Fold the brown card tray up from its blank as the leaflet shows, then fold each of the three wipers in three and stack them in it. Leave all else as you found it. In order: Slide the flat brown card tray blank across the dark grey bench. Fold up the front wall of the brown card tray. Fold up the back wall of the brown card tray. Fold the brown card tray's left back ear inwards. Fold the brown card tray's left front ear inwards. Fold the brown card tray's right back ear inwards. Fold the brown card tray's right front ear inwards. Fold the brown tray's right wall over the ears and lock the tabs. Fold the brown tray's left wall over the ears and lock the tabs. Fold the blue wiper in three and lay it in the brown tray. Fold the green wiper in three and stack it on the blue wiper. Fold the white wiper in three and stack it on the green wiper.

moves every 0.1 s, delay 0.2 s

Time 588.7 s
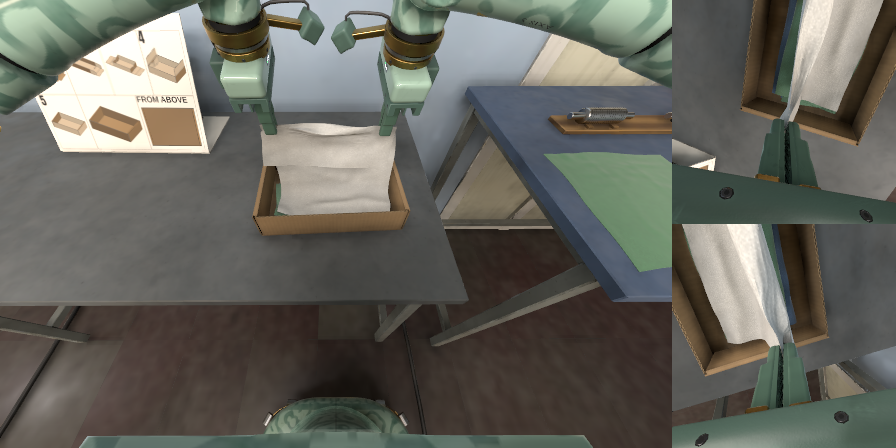C554 R525562348498597522495478597002e586517298 L473558343499598522505522403002e412524298 E500554

R499512511499500500500 L500513512499500500500
R499511510499500500500 L500512511499500500500
R500510510499500500500 L500511510499500500500
R500510508499500500500 L500510509499500500500
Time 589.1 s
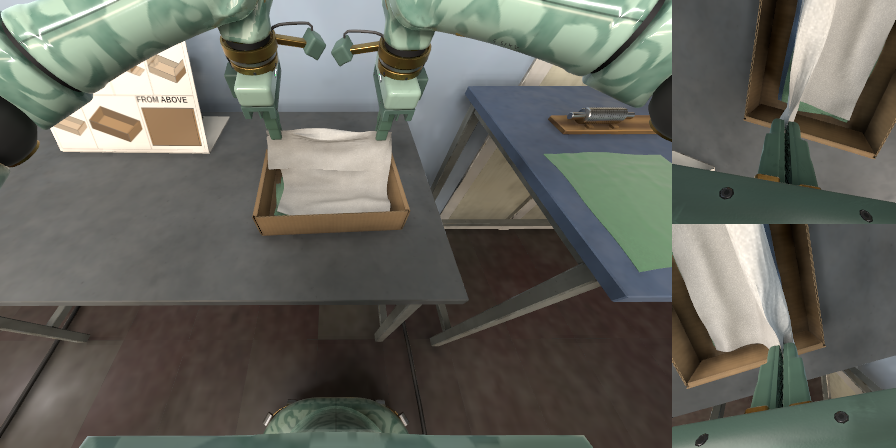C554 R524568353498598520494480598002e583522300 L473564349499598520505520402002e415529299 E500554

R500509507499500500500 L500509508499500500500
R500508507499500500500 L500508507
R499506506 L500507506499500500500
R499503503 L500503504
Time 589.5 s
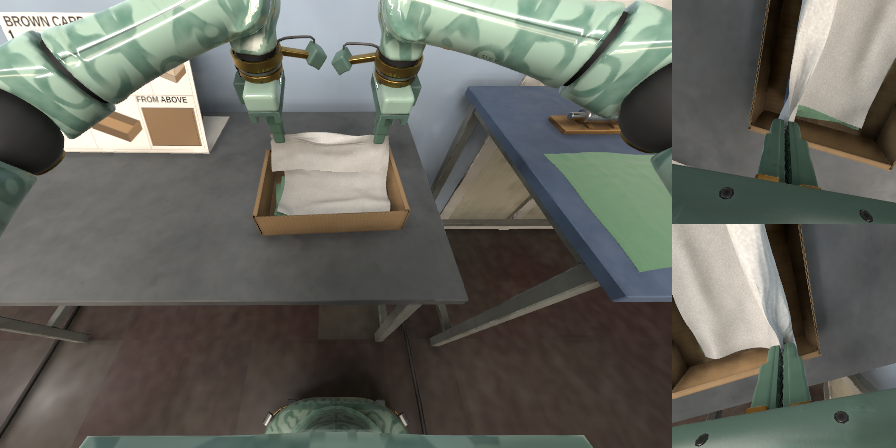C554 R524572357498598517494483598002e580525301 L472569353499598518505518402002e418532300 E500554

R501500501500500500500
R501499499 L500499499
hold
hold
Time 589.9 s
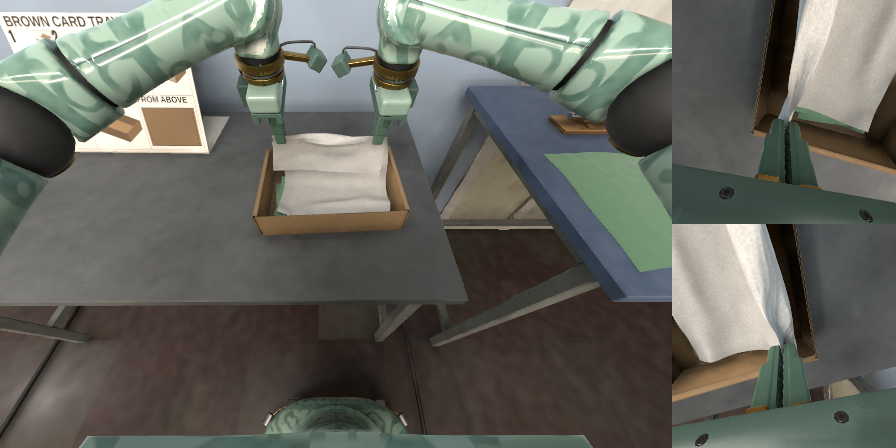C554 R524573358498599517494483598002e580526302 L472570355499599517505517402002e419533301 E500554

hold
hold
hold
hold
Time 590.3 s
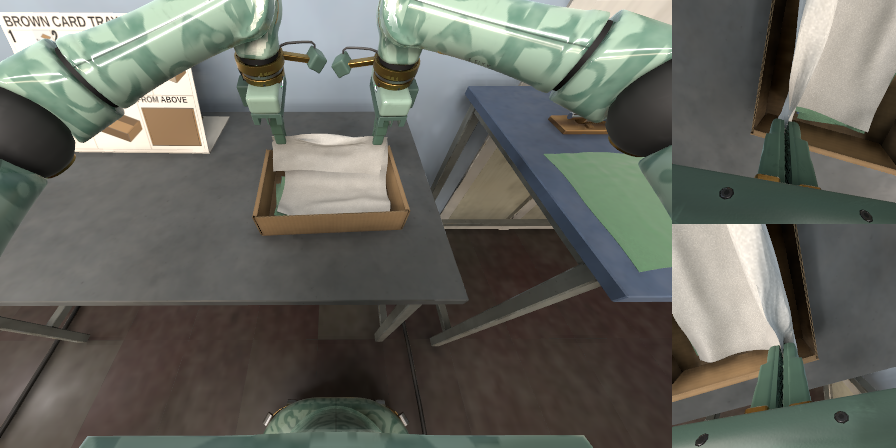C554 R524573358498599517494483598002e580526302 L472570354499599517505517402002e419533301 E500554

R500498499
hold
hold
hold
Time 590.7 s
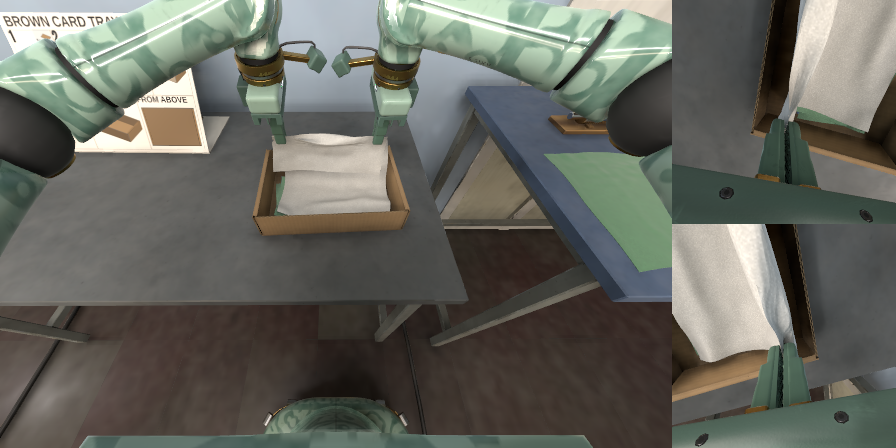C554 R524573358498599517494483598002e580526302 L472570354499599517505517402002e419533301 E500554

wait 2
R499502497 L500502497
R499505495 L500506495
R500506493 L500508494
R500506491 L500508493
R500506490501500500500 L500508491501500499500
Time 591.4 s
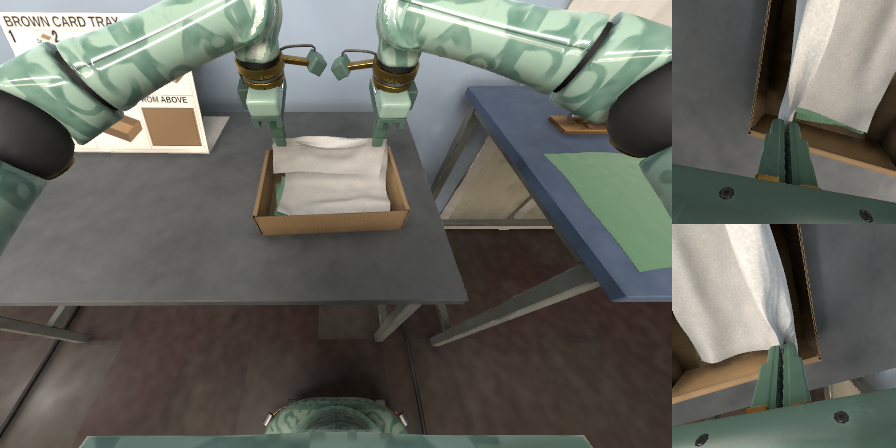C554 R524575356498598517494483598002e581526301 L473572353499599517505517402002e417534300 E500554

R501506489 L500508489e491510497
R501507488 L500508487501500500500
R501508488500500500500 L500509487
R501509488501500500500 L501509487
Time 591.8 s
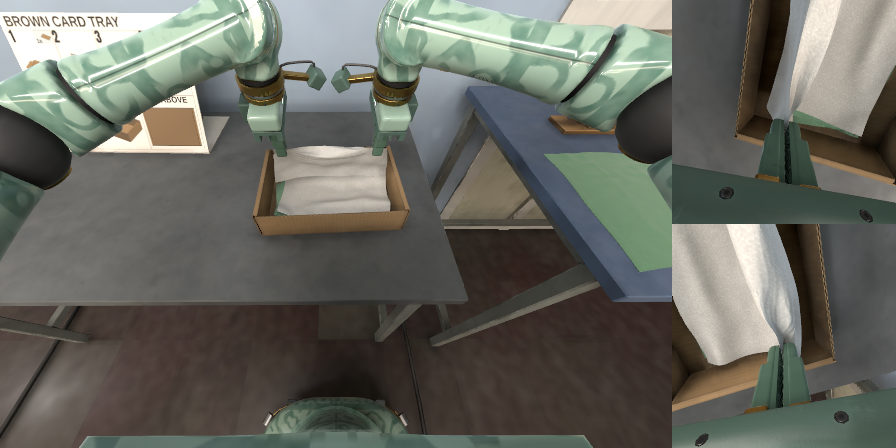C554 R524578352498598518494482598002e585528301 L473576349500598518505518402002e414537299 E500554

R500509487 L501510486501500500500
R500509487501500500500 L500510486
R501509487 L500510486
R501509487 L501510486500500500500
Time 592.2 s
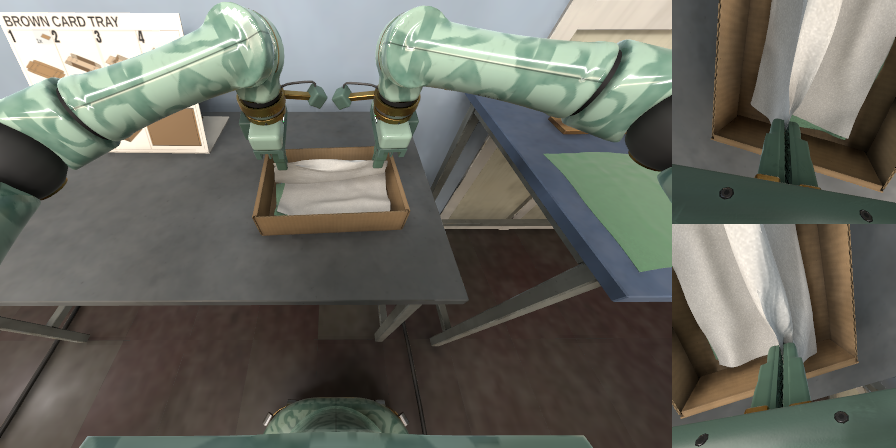C554 R525582347498598520494480598002e588529300 L473580343499598520505520402002e411540298 E500554

R501510488 L501510487
R501510488 L501510487
R501509488 L501509487500500500500
R500509489 L500509488
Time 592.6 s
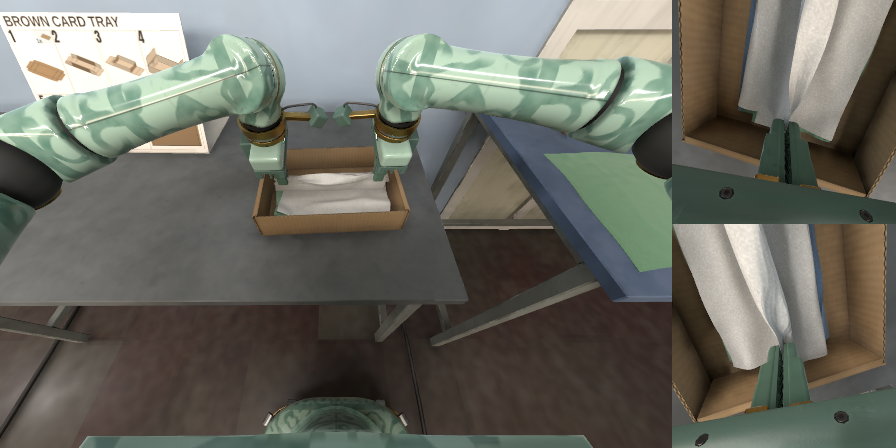C554 R525587341498598520494480598002e591531299 L473585338499598520505520402002e408542297 E500554

R500508490 L500509489
R501508491 L501509490
R501507492 L501508491
R500507493 L500507492
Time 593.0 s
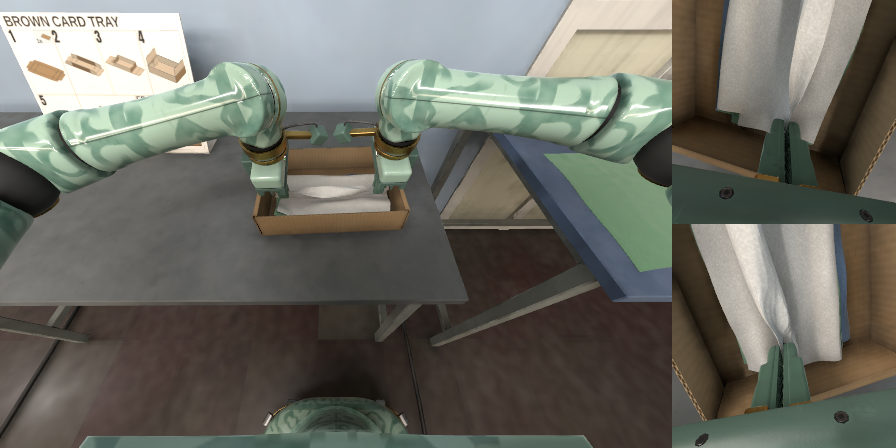C554 R525591337498598520494480598002e593533298 L473589333499598520505520402002e407544296 E500554

R500506494 L500506494
L500503496
hold
R500499499
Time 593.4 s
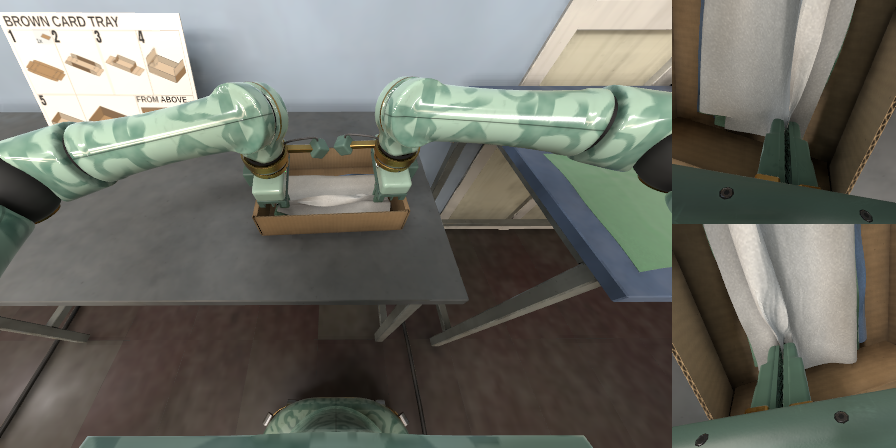C554 R525594334498598520494480598002e593535298 L474593330499598520505520402002e406546295 E500554

hold
R500500499500500500510 L500499500500500500510
R500500498498500500500 L500500499498500500500
R500500496495500500516 L500500497495500500512
R500499495494500500500 L500500495493500500500
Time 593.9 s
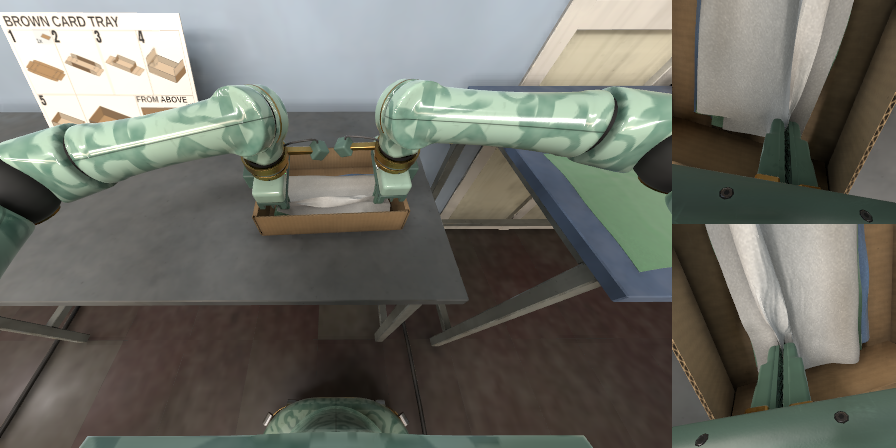C554 R525594334498598519494481598012e593535298 L474593330499598520505520402012e406546295 E500554

R500499494493500500504 L501499494493500499504
R500497493494500499500 L501497493494500499500
R501494493495500499500 L500494492495500500500
R501490493496500500500 L500490493496500500500
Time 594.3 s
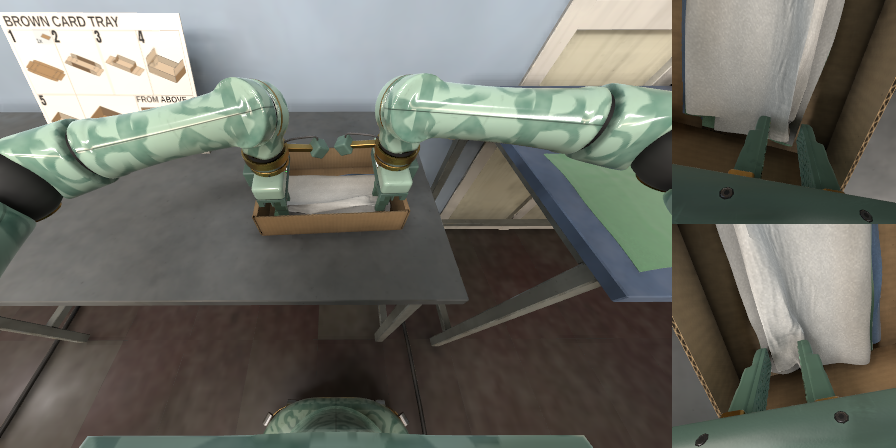C554 R525594332498600510494490599028e592534298 L474593328500600510505510401027e407545296 E500554

R500487495496500500500 L500486495496500500500
R500483498495500499500 L500483499495500500500
R500481501495500499500 L500481502496500500500
R500486501 L500487501498500500500
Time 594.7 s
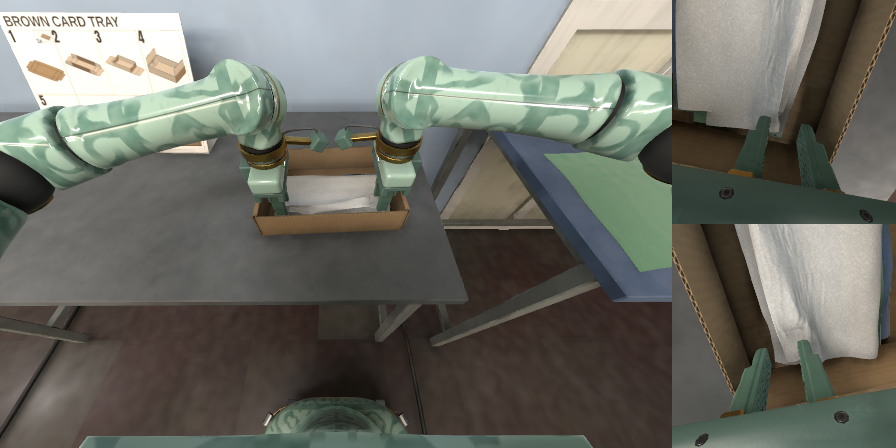C554 R525589330499600503494497600028e591530298 L474588326500600503505503400027e407540296 E500554

L500495500499500500500
hold
R500500500
L500499499
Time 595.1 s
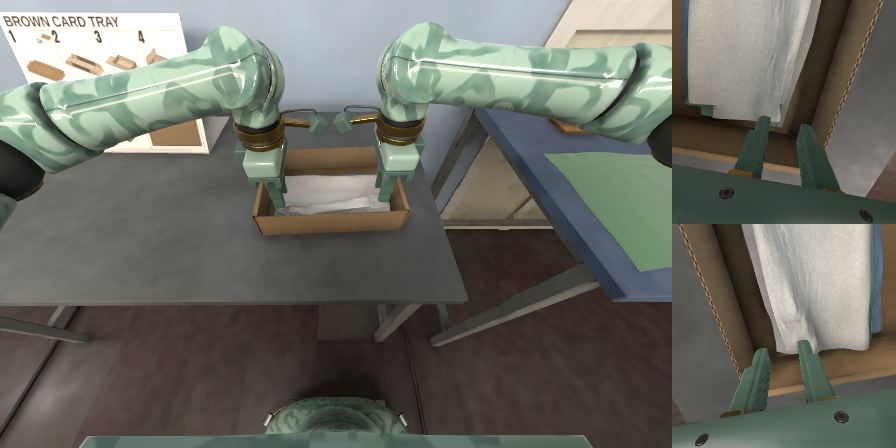C554 R525585330500600500494500600028e590527299 L474584326500600500505500400027e408537297 E500554

hold
R500498499 L500498499
R500492499 L500492500
R501484500 L500484500
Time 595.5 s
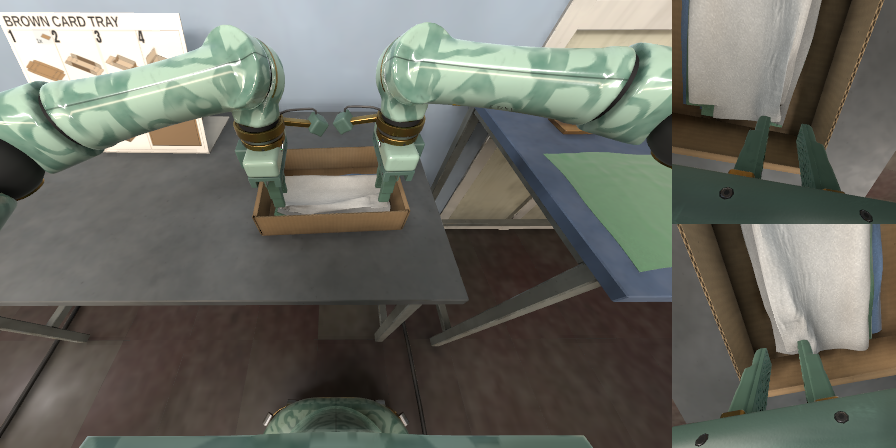C554 R525585330500600500494500600028e590527299 L474583326500600500505500400027e408537297 E500554

R501478500 L500477499
R501475498500500500516 L499474498500500500517e500485499
R506477492 L493476491
R511479485500500500531 L487480484500500500532
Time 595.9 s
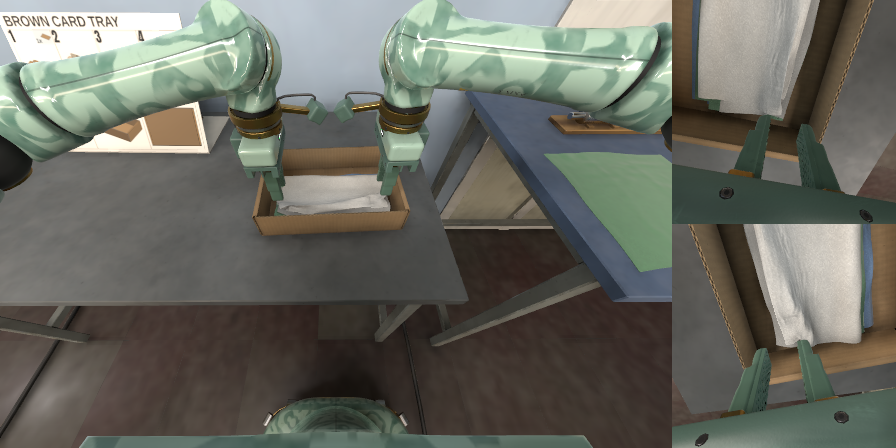C554 R526577330499600500494500600028e590522298 L474576326500600500505500400027e408531297 E500554

R515481481 L484482480
R517482479500500500519 L482482478500500500518
R517483478 L482482478
R517483478499500500516 L482483478499500501516
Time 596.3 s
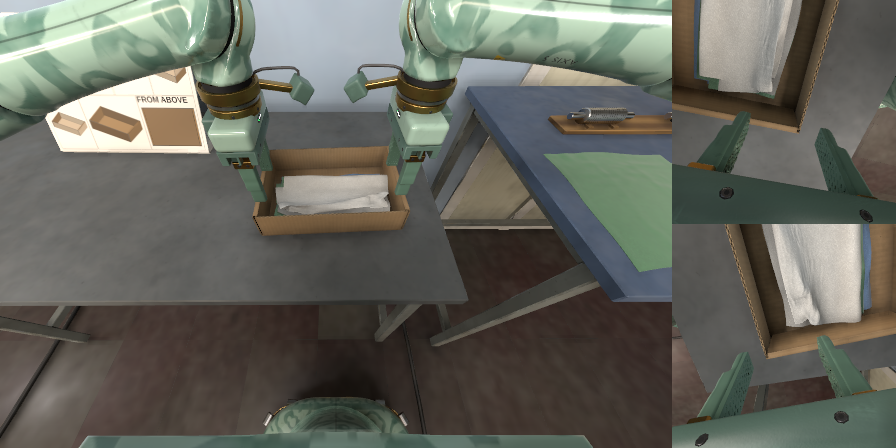C554 R531569324499600500494500600078e598516293 L468567319501600500505500400078e400525292 E500554

R516484480 L483485479
R514486482499500499511 L485486481499500500511
R512488484 L487488484
R510490487 L489490487
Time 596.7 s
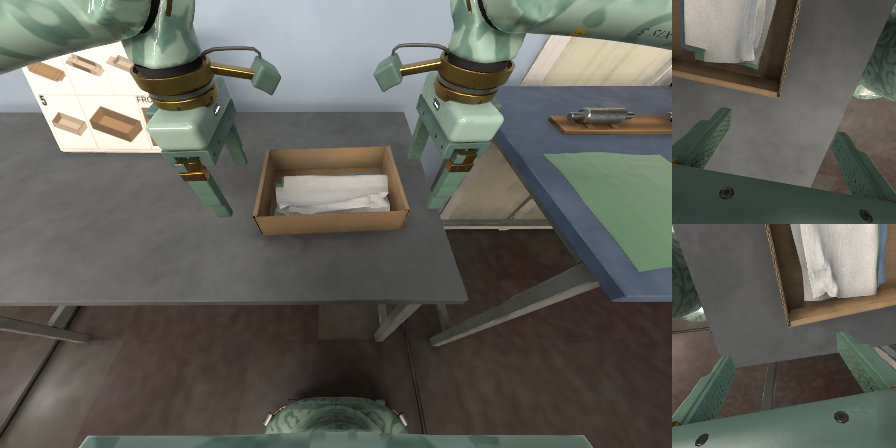C554 R538561315499600500494500600109e605512286 L460560310500600500505500400109e393520285 E500554

R506495493 L494494492
R502498498500500500500
hold
hold
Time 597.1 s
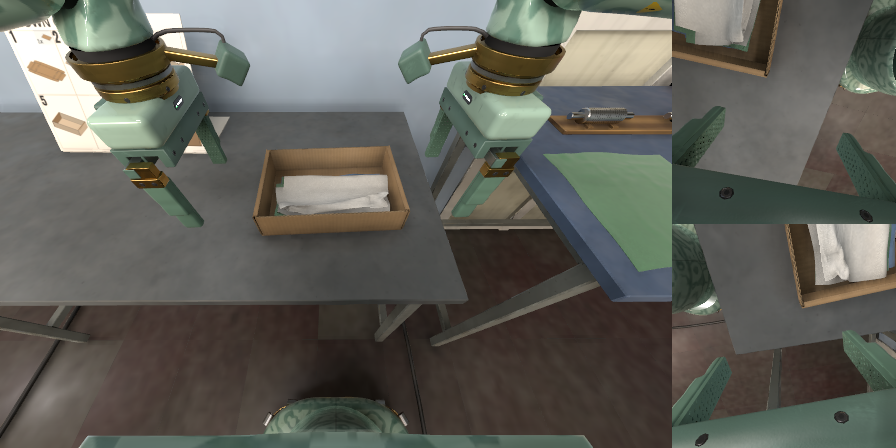C554 R541558311499600500494500600110e608510284 L457557306501600500505500400109e390518282 E500554

hold
hold
R500500499
hold
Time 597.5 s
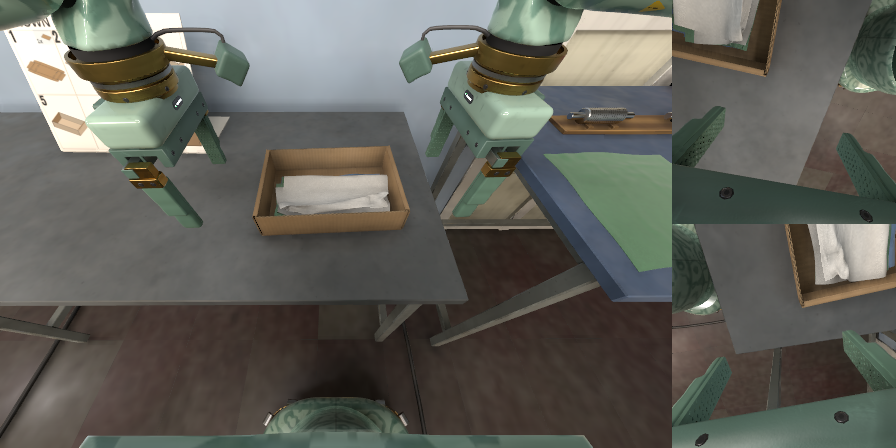C554 R541558311499600500494500600110e608510284 L457557306500600500505500400109e390518282 E500554

hold
hold
hold
hold
